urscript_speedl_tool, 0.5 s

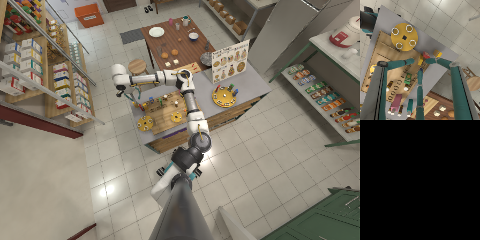R -342 820 492, 0 100 0, -41 0 91, 36, tips 0 -25 199, 21 12 199, -21 12 199. Base. Head -50 68. Camera 1041, 0 93 37, 100 0 0

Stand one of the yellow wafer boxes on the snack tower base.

speedl(in_tool([0.064, 0.133, 0.100, 0.00, 0.00, 0.00]), a=5)
rq_move(197)
set_thumb([0.000, 0.000, 0.000])
set_index([0.000, 0.000, 0.000])
set_middle([0.000, 0.000, 0.000])
set_base([0.000, 0.000, 0.000])
set_head([0.00, 0.00])
